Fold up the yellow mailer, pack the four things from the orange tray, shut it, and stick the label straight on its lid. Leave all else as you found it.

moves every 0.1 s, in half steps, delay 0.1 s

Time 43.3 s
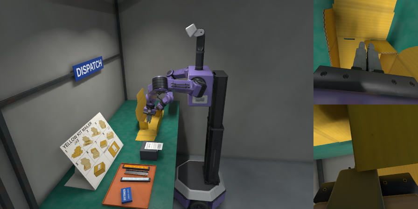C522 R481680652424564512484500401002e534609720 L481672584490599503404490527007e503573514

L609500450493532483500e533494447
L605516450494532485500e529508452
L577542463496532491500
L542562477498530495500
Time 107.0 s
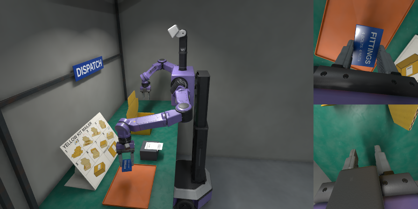C522 R469652661500600500401500515040e511581732 L453668454502598479401500489051e534603479

L502500633503510499500
L500500634501510498500
L500502634501510498500
L501502635501510498500
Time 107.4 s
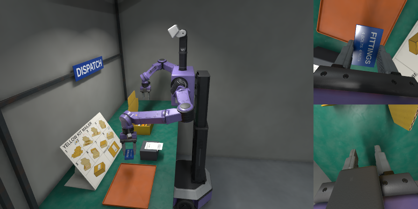C522 R469652661500600500401500515040e511581732 L453667481500598478400499496051e535602479

L501502635503510499500
L501500635503510499500
L502500633503512499500
L502500633501512498500
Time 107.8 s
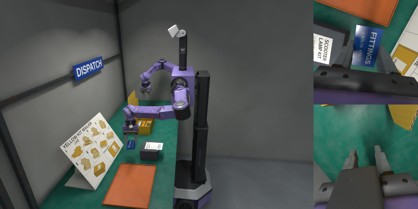C522 R469652661500600500401500515040e511581732 L453667502499598479400499501051e529599479

L502500633501510498500
L501500635501510498500
L501500635503510499500
L501500635503510499500
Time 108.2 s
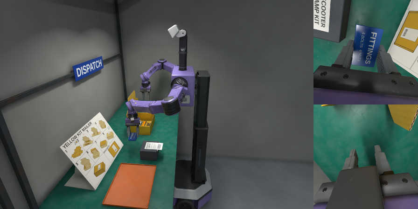C522 R469652661500600500401500515040e511581732 L453667529498598478400500509051e508590483

L504500634503510499500
L505502633
L510502633
L511502634502502501500e400470596
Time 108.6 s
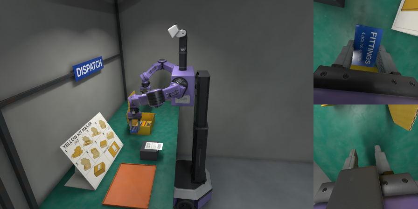C522 R469652661500600500401500515040e511581732 L454667553497598479401500514051e488581497

L513504635e408476607
L513504635e417488610
L513504635
L514502633
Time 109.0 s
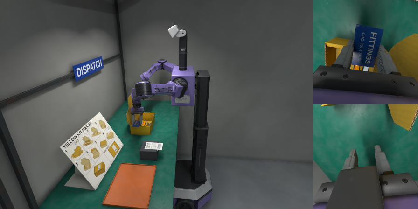C522 R469652661500600500401500515040e511581732 L456668573496598479401499515051e475578511

L514514628e449506618
L516532621e458526614
L515564597
L511596563
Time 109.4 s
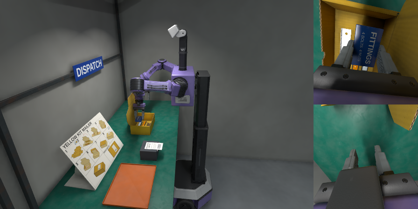C522 R469652661500600500401500515040e511581732 L458670596496598479401499515051e465579533

L505602528
L504582509e493558521
L501548503e498538504
L502524501e499522502
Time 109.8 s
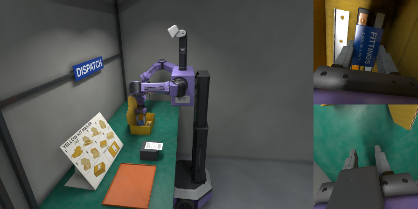C522 R469652661500600500401500515040e511580732 L459687604497598479401500515051e462590544

Le500506500
L502500501
hold
hold
